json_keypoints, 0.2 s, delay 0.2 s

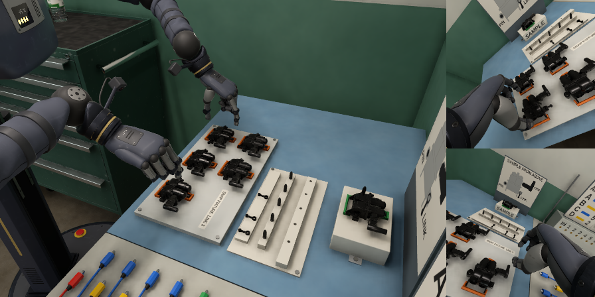R 420 -219 116, 33 9 -94, 86 -43 26, 14, tips 15 27 124, 15 67 125, 6 43 74, -10 40 66, -21 39 59. L 531 75 69, 0 0 -100, -91 41 0, 49, tips 15 -3 124, 15 -90 126, 6 -44 74, -10 -40 66, -22 -39 60. Base. Camera 533 -741 552, 0 81 -59, 100 -1 -2
{"right": {"points": [380.7, -230.4, 228.9, 406.0, -211.8, 111.9, 434.9, -226.3, 120.6], "thumb": [15.2, 26.6, 124.2], "index": [15.5, 67.0, 124.9], "middle": [6.1, 43.2, 74.3], "ring": [-10.2, 40.0, 65.9], "little": [-21.1, 39.4, 59.4]}, "left": {"points": [530.8, 75.4, 189.1, 499.8, 89.4, 69.0, 562.4, 61.5, 69.1], "thumb": [15.1, -3.4, 124.4], "index": [14.9, -90.4, 125.7], "middle": [6.2, -43.5, 74.0], "ring": [-9.7, -40.2, 66.0], "little": [-21.7, -39.0, 59.6]}, "base": [0.0, 0.0, 0.000]}

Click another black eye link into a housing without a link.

{"right": {"points": [380.7, -230.3, 228.9, 405.9, -211.7, 111.8, 435.2, -226.3, 120.7], "thumb": [15.0, 26.5, 124.2], "index": [15.4, 66.8, 125.3], "middle": [6.0, 43.2, 74.0], "ring": [-10.2, 39.9, 65.8], "little": [-21.4, 39.6, 58.8]}, "left": {"points": [531.3, 75.3, 163.7, 504.2, 87.6, 43.7, 559.0, 63.1, 43.8], "thumb": [15.0, -11.5, 124.4], "index": [14.9, -83.5, 125.7], "middle": [6.2, -43.2, 73.3], "ring": [-10.2, -40.2, 64.9], "little": [-21.1, -39.0, 58.5]}}
